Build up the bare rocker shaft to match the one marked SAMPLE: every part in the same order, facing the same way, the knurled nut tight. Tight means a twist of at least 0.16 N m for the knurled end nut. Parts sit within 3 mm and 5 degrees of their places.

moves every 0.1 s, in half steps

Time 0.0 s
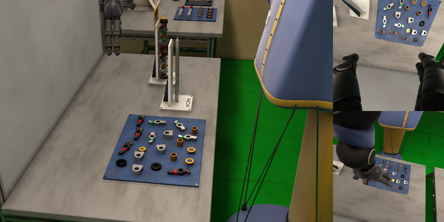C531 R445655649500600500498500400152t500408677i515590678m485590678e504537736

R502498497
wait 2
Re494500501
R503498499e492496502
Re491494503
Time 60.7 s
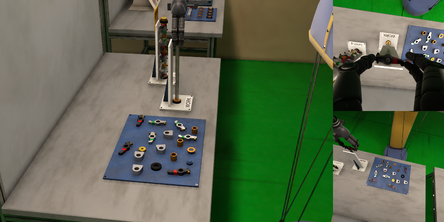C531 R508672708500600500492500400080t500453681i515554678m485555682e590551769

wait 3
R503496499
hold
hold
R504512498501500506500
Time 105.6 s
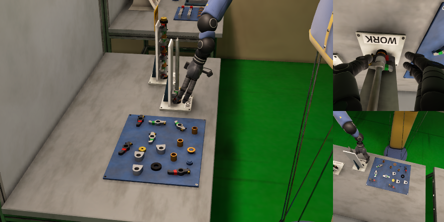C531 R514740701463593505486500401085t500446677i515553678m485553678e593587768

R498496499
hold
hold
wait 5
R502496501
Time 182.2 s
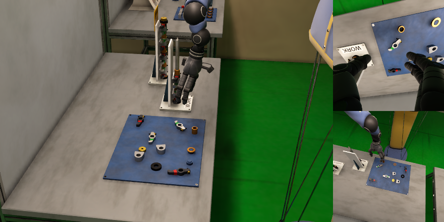C531 R516718659480598503463496407093t500442676i515557678m485557678e558580748

R489518397493530493500e424530423
R491516398494530494500e429532422
R492516399493530496500e438534420
R492516396493530496500e444536422
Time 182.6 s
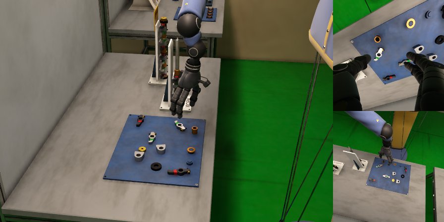C531 R513724634486599502440493420093t500442676i515557678m485557678e542586729

R490514400496530495500e446534419
R491516398496532495500e450536416
R490518395496532495500e454536414
R491516398496530495500e461536417
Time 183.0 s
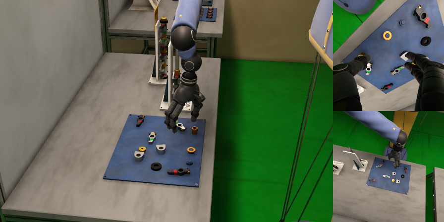C531 R511727615491600502424494435093t500442676i515557678m485557678e530594710

R491516398496530495500e466536417
R491518398496530495500e470538415
R491516398496530495500e474536416
R491516398498532496500
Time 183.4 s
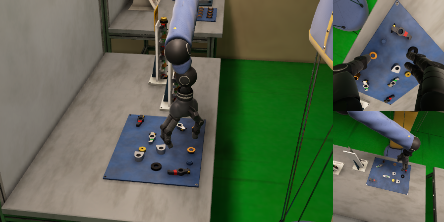C531 R509731592496600501411497455093t500442676i515557678m485557678e523602690

R490518400498530496500
R493522409498526496500
R493526423498524496500e493534431
R497532450499516497500e499528451
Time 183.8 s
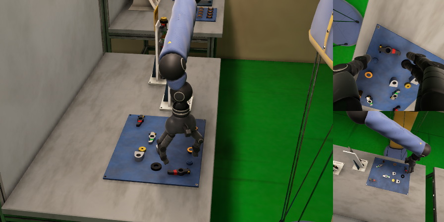C531 R507737573500600500403500475093t500442676i515557678m485557678e520610672

R500536474500508500500e503526473
R501528491
R502514497
R500504500
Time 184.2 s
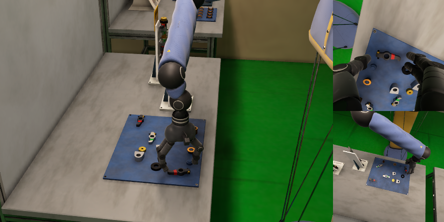C531 R507743569500600501402500478093t500442676i515557678m485557678e520614667

hold
hold
hold
R501512498
R500526500
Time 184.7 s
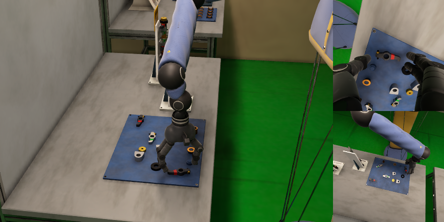C531 R506744569500600500402500478093t500442676i515557678m485557678e521615667

R502534501
R502532501
R503524499
R501514498
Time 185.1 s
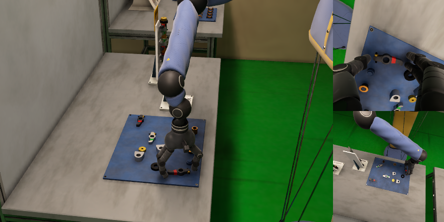C531 R506751570500600500402500478093t500442676i515557678m485557678e522619667

hold
R501500498
hold
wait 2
R501496498
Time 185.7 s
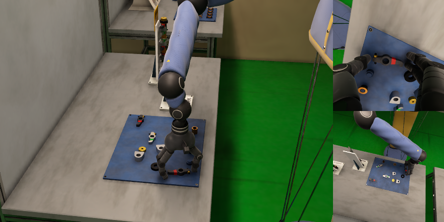C531 R506752570500600500402500478093t500442676i515557678m485557678e522620666

hold
hold
hold
Rt500516500m500487500
Rt500510502m500493502
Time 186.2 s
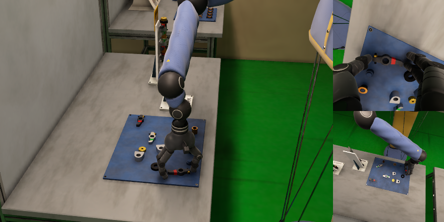C531 R506752570500600500402500478084t500448677i515557678m485552678e522620666

Rt500510502m500494502
Rt500507503m500495503
R501498498
Rt500510502m500493502
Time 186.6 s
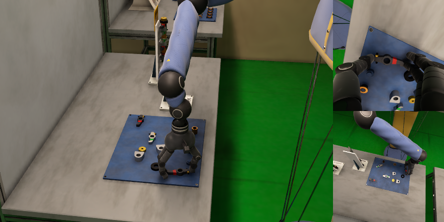C531 R506752570500600500402500478083t500450680i515557678m485554681e522619666

R501500498t500511501m500492501
hold
Rt500508500m500490501
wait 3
R501492498
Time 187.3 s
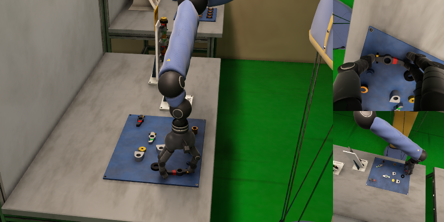C531 R506751570500600500402500478081t500452681i515557678m485555682e522619666

R501480498e495486504
R502464501e492476509
R503450507500498500500e492470519
R503436524500492500500e493462536
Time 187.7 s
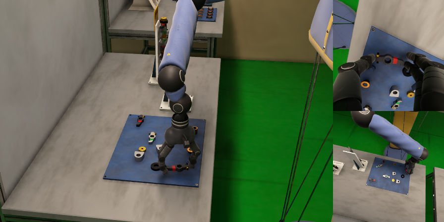C531 R506745571500600500403500478081t500453681i515557678m485556683e521615669

R502426544500486500500e494448553
R502424566501480498500
R502428580501476498500
R503430586501474498500
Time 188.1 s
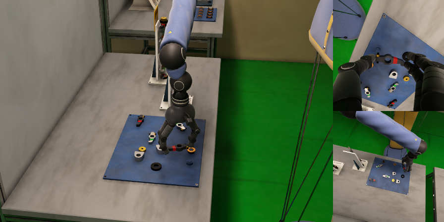C531 R506730584499600500407499464081t500453681i515557678m485556683e521603684

R503430586501472498500e516442585
R502432583501472498500e518438581
R503432586501474498500e524438583
R503430586501474498500e530442582
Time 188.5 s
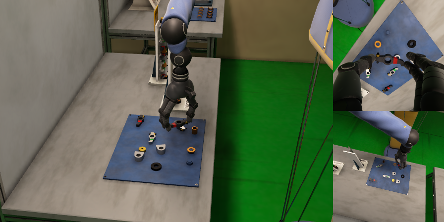C531 R507715603499600500416499446081t500453681i515557678m485556683e525590703

R501430585501474498500e534442583
R501430585501474498500
R503430586501474498500
R503430586501474498500
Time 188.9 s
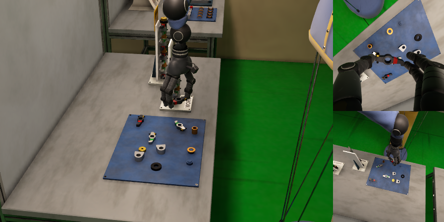C531 R507700623499600499429499430081t500453681i515557678m485556683e534577721

R502432583501474498500e549448571
R501432585503474499500e551446568
R502430583503474499500e555454565
R504430584501474498500
